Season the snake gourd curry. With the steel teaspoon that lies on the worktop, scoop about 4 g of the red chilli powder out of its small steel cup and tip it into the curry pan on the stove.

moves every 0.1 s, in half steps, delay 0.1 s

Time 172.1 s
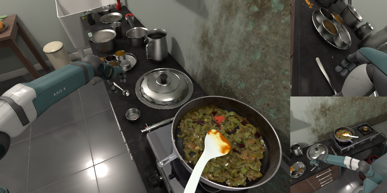C548 R454637395506600499538499592064t515507624i521587626m504587625e404571289

R492446481521504492500
R489448475527504491500
R487452473531504490500
R487452471533504488500
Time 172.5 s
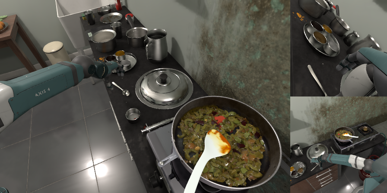C548 R452625392512598517540480589070t515504624i521589626m504589625e398556278

R487452471533504488500
R487458473529504491500
R489466477525502491500
R494476485517502494500
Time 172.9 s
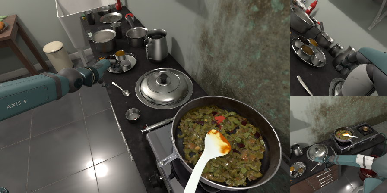C548 R450616387519591536540459582070t515504624i521589626m504589625e394548269

R497484490512502497500
R498492496
hold
hold
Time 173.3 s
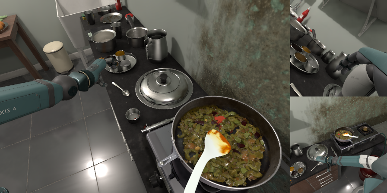C548 R449612385523587545539450577070t515504624i521589626m504589625e393546266

hold
hold
hold
hold
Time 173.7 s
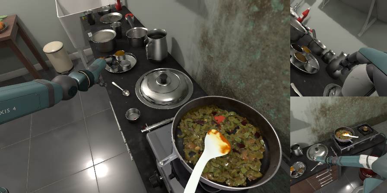C548 R449612385523587544539450577070t515504624i521589626m504589625e393546266

hold
hold
hold
hold
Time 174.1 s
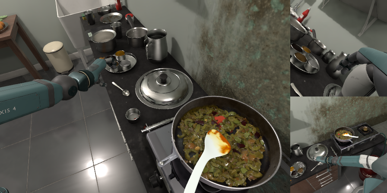C548 R449612385523587544539450577070t515504624i521589626m504589625e393546266

done
